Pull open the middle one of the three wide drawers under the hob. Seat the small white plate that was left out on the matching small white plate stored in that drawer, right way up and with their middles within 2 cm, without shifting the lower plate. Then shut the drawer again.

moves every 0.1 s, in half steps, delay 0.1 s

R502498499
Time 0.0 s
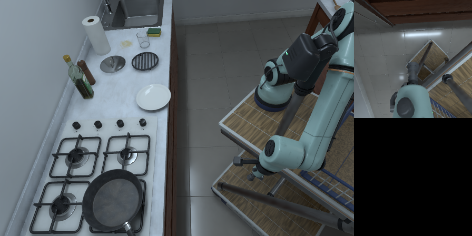C552 R549694330472596501483494598040e611593391

R504490500
R510476496501498502500
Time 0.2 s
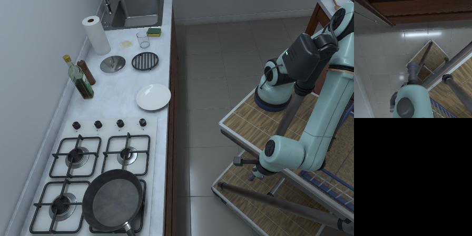C552 R549694330472596501483494598040e611593391

R517452494503496501500e495482529
R525424491506496501500e491474546
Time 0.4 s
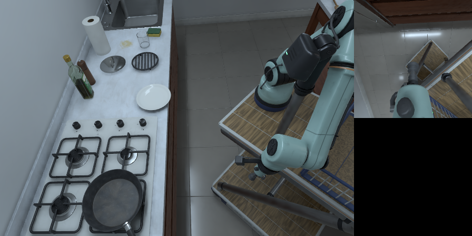C552 R550690330471596501482493598040e611592392

R530404488506494501500e488472552
R532396487506494501500e489474551
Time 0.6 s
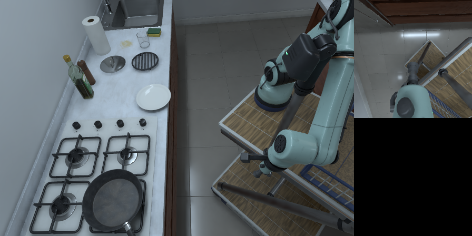C552 R553681329471596503480491598040e610589397

R529392489504494502500e487478548
R529390489504494502500e486482542
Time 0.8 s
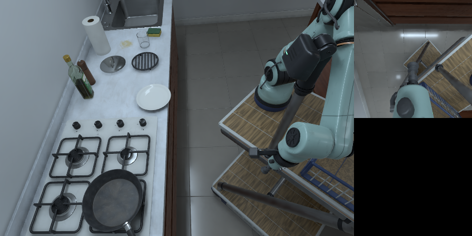C552 R557669327471595504478490597040e608586403

R525390491506492501500e484484536
R522390493504492500500e481488530
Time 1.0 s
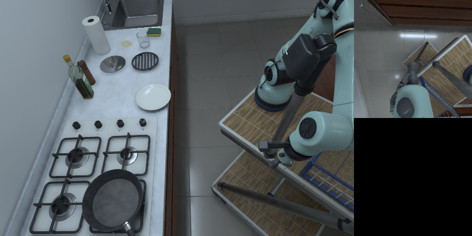C552 R560657326470595504476488596040e607584408

R515390498502494499500
R508390502499494498500
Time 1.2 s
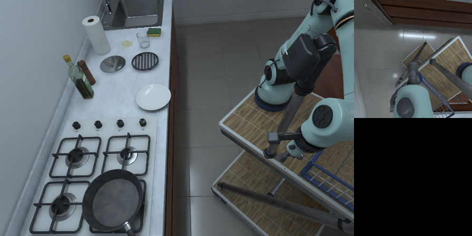C552 R562645326470595504473487595040e605583412

R498392508498492497500
R484392517497492495500
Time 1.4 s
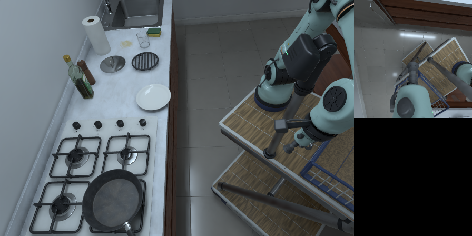C552 R562633326470595503470488595040e604582414

R466406528491494494500
R445422541485496491500
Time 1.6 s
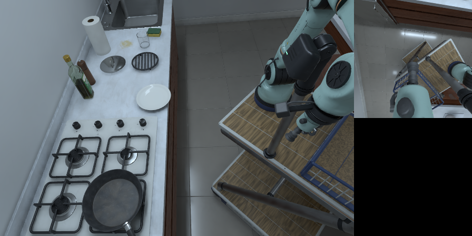C552 R558619330473596499467492594040e602580419

R427446553482498490500
R418472561480498491500
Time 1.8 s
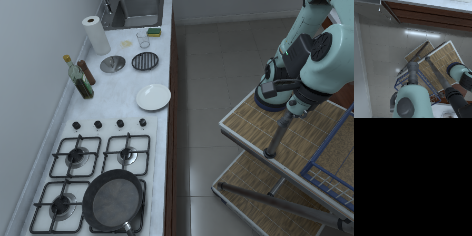C552 R552613334476597493466498594040e601580421

R415490567477500493500
R417502571475502494500
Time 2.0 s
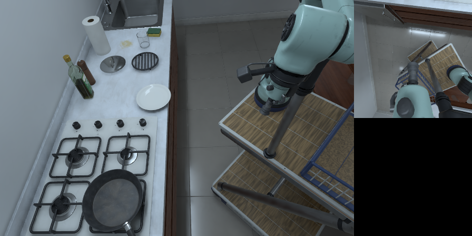C552 R540611343480597483466509593040e599578430

R420506576475504497500
R426508579473506502500
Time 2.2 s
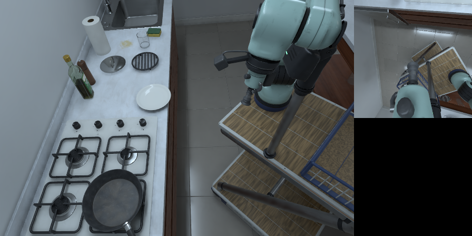C552 R531612351481595474467519593040e598577437

R430512584474508507500e504496575
R434514588474510511500
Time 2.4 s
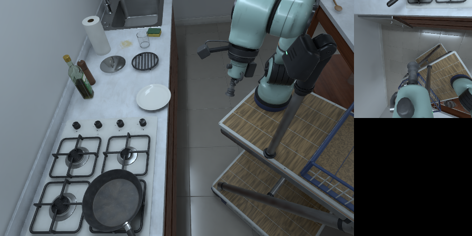C552 R525613358479592467469525592040e599577441

R443522590477512516500
R447530592480516522500
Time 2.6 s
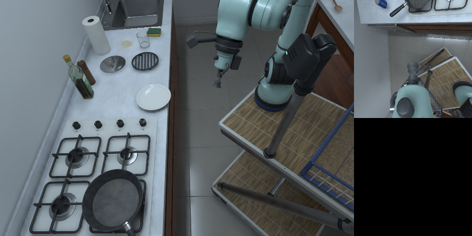C552 R518615368473587460471533590040e599577450

R451544584487520525500
R455560572498524527500
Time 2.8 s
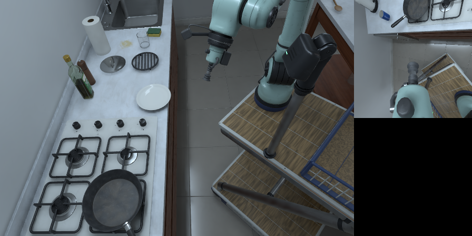C552 R512619378463582456474536589040e602577458

R461574555507524526500
R465584538515526524500
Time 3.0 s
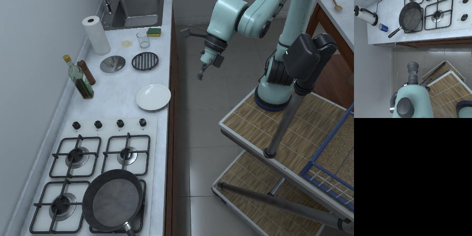C552 R506629387449577462480532593040e606578462

R467592523523526521500
R468598513526524519500
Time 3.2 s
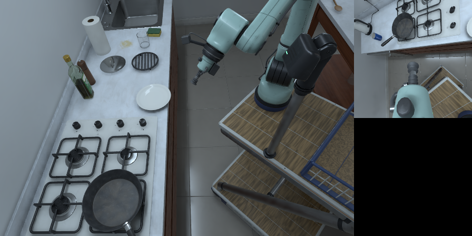C552 R503636390441576471486526596040e607578460

R470602505527522516500
R471604499526520515500
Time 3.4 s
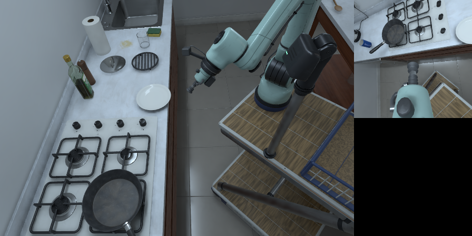C552 R500648391435574484493515599040e606577452

R471606495524518511500
R470604490521514511500
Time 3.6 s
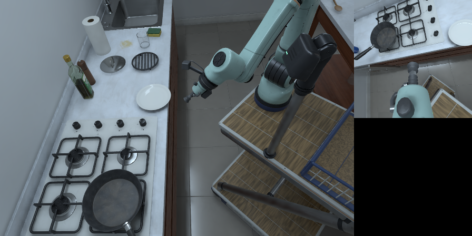C552 R497660391431572496500505600040e600577444

R468602487517510508500
R465602486513506506500e412526423
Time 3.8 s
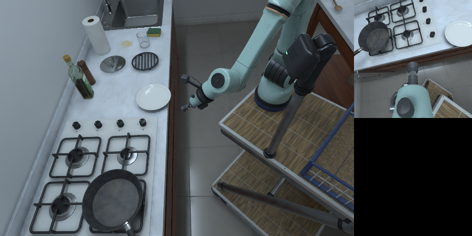C552 R493671390428570505504497600040e591578436

R464602484507500503500e414534426
R467602481503494501500
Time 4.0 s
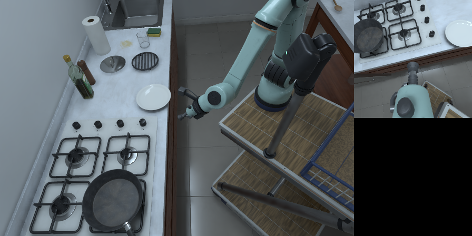C552 R489683388427568509506493600040e581581428

R468602480499492498500
R472602477496490500500
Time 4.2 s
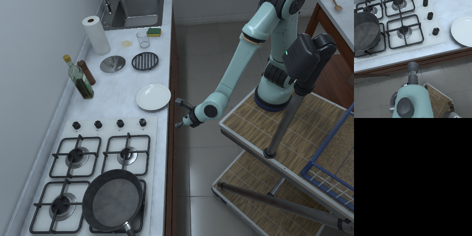C552 R484697386427568507503493600040e566588418

R475604475494488501500
R480604472495486503500
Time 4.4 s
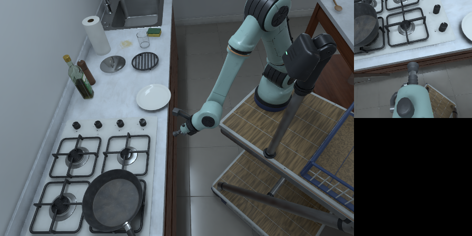C552 R482706384427568504500494600040e560591416

R484602470496488505500
R489604467499488506500
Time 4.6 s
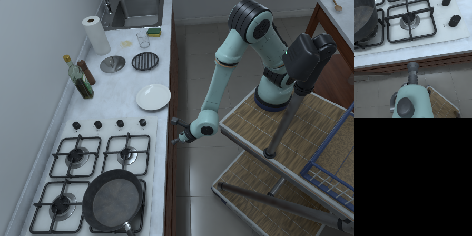C552 R480718381426567500495495600040e549598414

R493604466501490509500e427590451
R498604466501494513500
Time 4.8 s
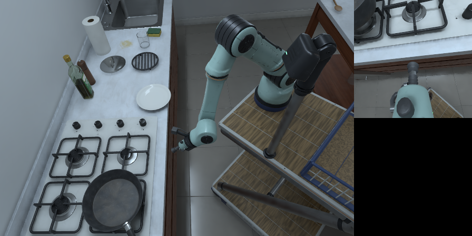C552 R478730377425566497491495600040e539607410

R501604464503494517500
R502602466506496517500
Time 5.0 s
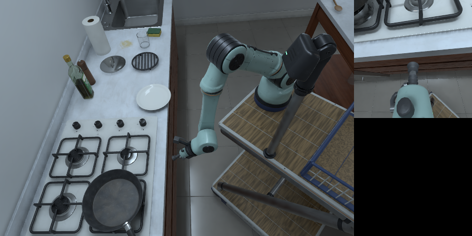C552 R478742373421561495490494599040e532618403

R502602466506498517500
R502604466507498519500e495620416
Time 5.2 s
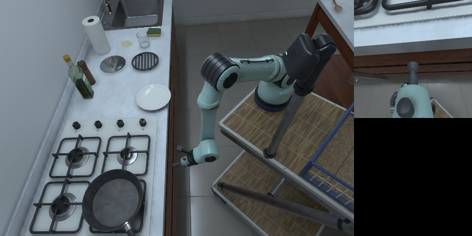C552 R478753370417556496489491599040e527630396

R501604464508498521500e509624412
R498602463508498521500e511630427
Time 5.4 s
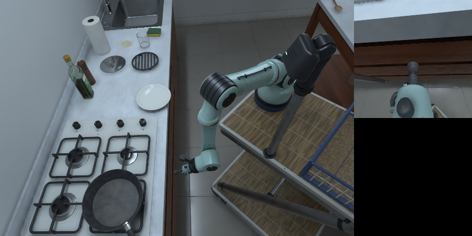C552 R478765366414550497489487599040e526644387

R493602466508500524500
R488602465508502524500
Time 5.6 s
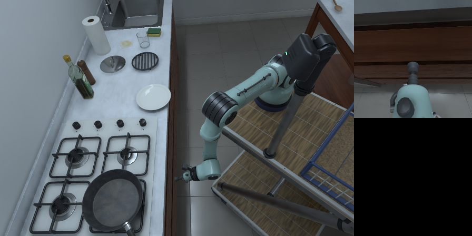C552 R477777362410543498490483598040e527658379

R478596469507502526500
R464586473507500526500
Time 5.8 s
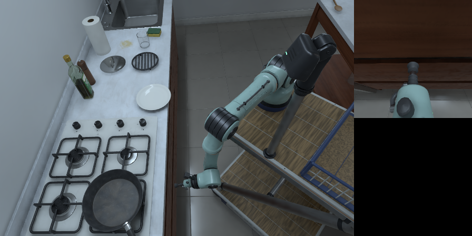C552 R475788358406535500492480598040e529673374

R461564482505500520500
R464534492501500513500
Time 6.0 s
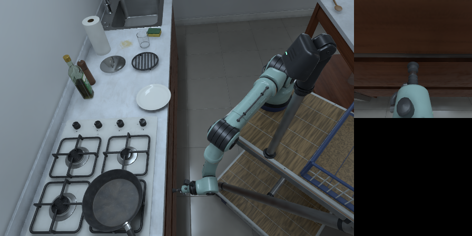C552 R471797355403526501494476597040e531689372

R476512496500500507500
R490500499
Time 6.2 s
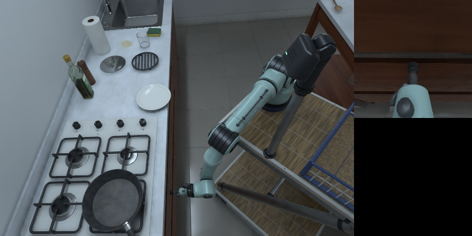C552 R467800355402522501496476597040e532697372

hold
hold
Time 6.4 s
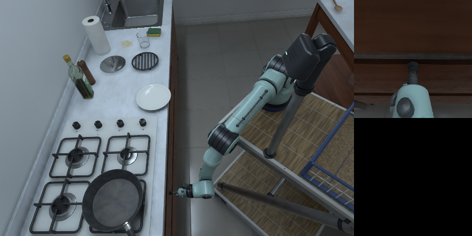C552 R466800355402521501496476597040e532698372

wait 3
R503496501
hold
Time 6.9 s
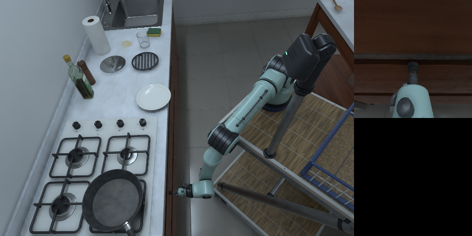C552 R466800355402521501496476597040e532698372

hold
R498496501
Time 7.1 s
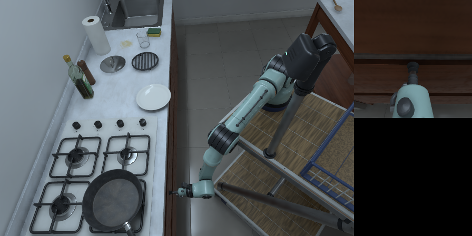C552 R466800355402521501496476597040e532698372

R488494500
R474492500
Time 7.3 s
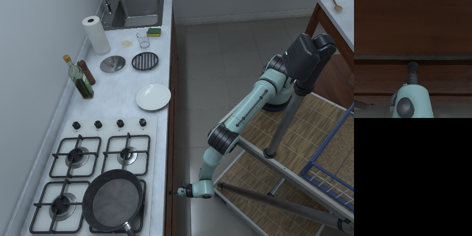C552 R466800355402521501496476597040e532698372

R462494500
R458498500
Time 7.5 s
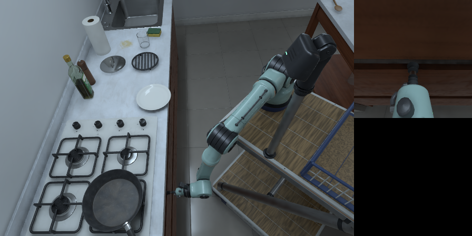C552 R462799355402521501496476597040e531698373

R462500500
R469500500501500497500
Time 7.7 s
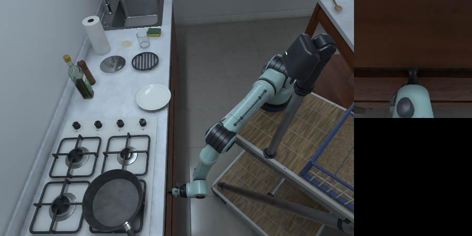C552 R456800355402521501496476597040e529700376

R484500501500498493500
R496504500500498488500
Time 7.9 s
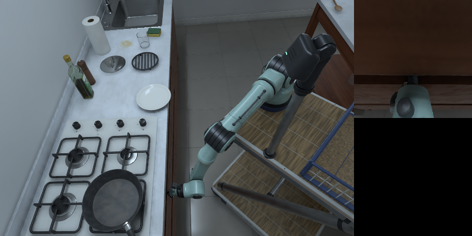C552 R454800355403523501495476597040e529700376

R500508500502500480500
R501514502503500475500
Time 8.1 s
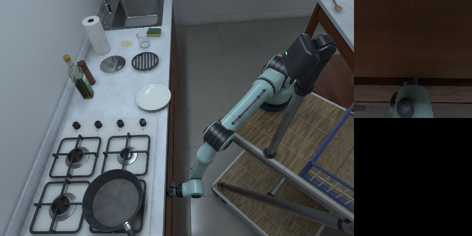C552 R454801355404528500493476597040e528699377

R501512502501498478500
R503506498500498486500
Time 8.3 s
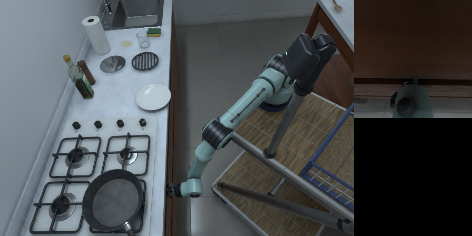C552 R454803355407537501491476597040e526696378

R509502499502500492500
R517500501
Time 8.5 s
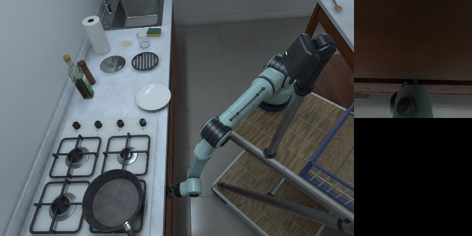C552 R454803354409541500489476596040e525695379

R524498501
R532500502
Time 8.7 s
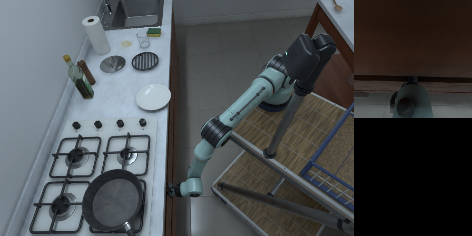C552 R456803355409542500489476596040e526694378

R531498500
R538500500
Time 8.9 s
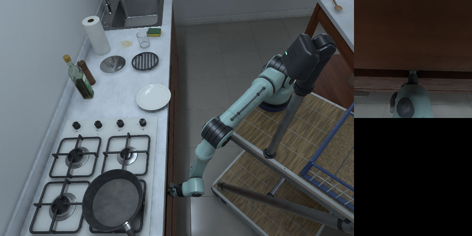C552 R458803355409542501489476596040e526693378

R545500500501500497500
R549500500500498493500
